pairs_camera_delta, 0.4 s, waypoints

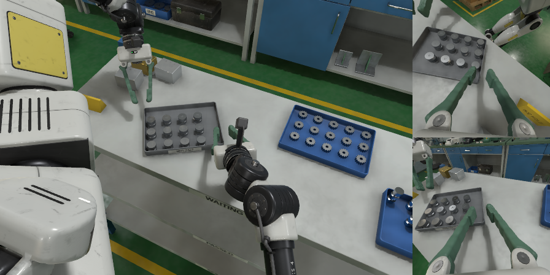R 52 -13 879, -13 -41 90, 99 -12 9, 26. L -203 -122 969, 12 99 12, -98 14 -11, 26. Camera 767, 0 -61 -79

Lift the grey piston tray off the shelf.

R: position x=-4 y=+8 z=+64 rotation rx=+0.1 ry=+0.5 rz=+1.5 | L: position x=+0 y=+43 z=+32 rotation rx=+0.7 ry=+1.8 rz=+2.4
